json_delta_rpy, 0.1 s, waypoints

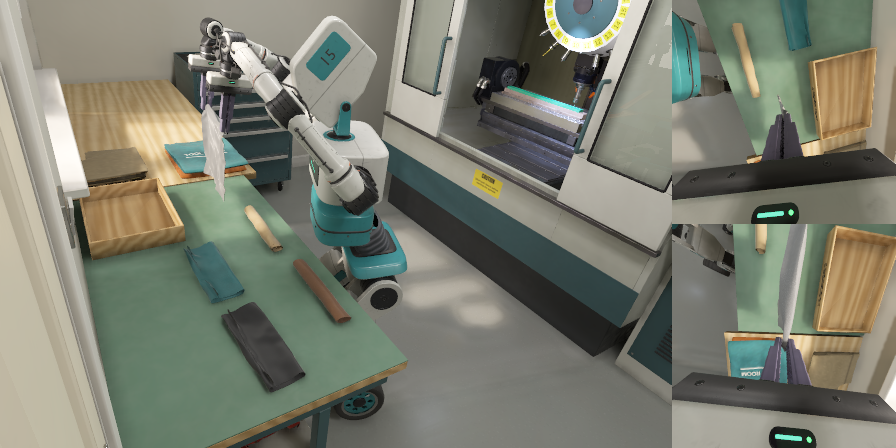R 496 -303 328, 12 4 -99, 95 28 13, 10. L 426 -75 330, 14 -1 -99, 95 28 13, 3. Base. Camera 363 1351 837, -19 -84 -51, -98 17 8

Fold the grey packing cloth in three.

{"right": {"position": {"x": -4.3, "y": -17.2, "z": -6.0}, "rotation": {"roll": 0.0, "pitch": 0.5, "yaw": 2.5}, "grip": 0.05}, "left": {"position": {"x": -12.2, "y": -19.3, "z": -6.0}, "rotation": {"roll": 0.7, "pitch": -0.5, "yaw": -1.9}, "grip": 0.00}, "base": {"forward": 0.1, "left": 0.0, "turn_left": 0.0}}
